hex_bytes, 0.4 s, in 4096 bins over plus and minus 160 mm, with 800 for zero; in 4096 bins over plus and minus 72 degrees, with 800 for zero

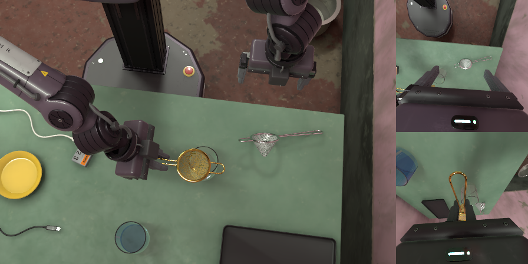R -72 907 201, 49 87 -6, 12 0 99, 14. L 154 801 348, 0 100 0, 99 0 -12, 110. Camera 1891, 1 96 28, 100 -1 0

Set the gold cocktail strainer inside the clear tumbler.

7E993E99C8428097D6FFF801801800800800800000
